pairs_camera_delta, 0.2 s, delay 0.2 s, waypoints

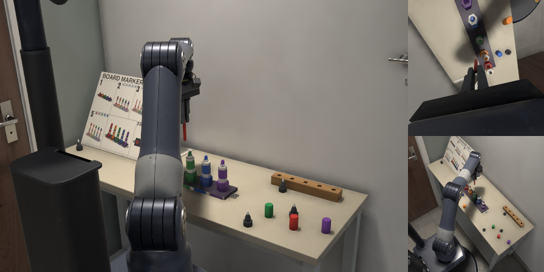R -64 -54 1483, 3 93 36, -65 29 -70, 9. Base. Camera 693, -3 -93 -37

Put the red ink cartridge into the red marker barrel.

position x=-46 y=-12 z=+10 rotation rx=-0.3 ry=-0.4 rz=-0.1 grip=-9 | base forward=+0 left=+0 turn_left=+0.0
